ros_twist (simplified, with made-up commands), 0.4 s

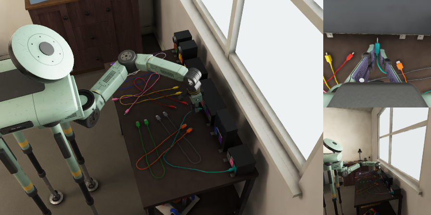R 792 -49 64, 13 -1 -99, -3 -100 0, 11. Base. Camera 276 -1103 1483, 19 61 -77, 95 -33 -3

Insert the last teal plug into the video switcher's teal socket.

twist: {linear: {x: 0.030, y: -0.003, z: 0.004}, angular: {x: 0.00, y: 0.00, z: 0.00}}
gripper: {position: 0.000}
cmd_vel: {linear: {x: 0.000, y: 0.000}, angular: {z: 0.000}}
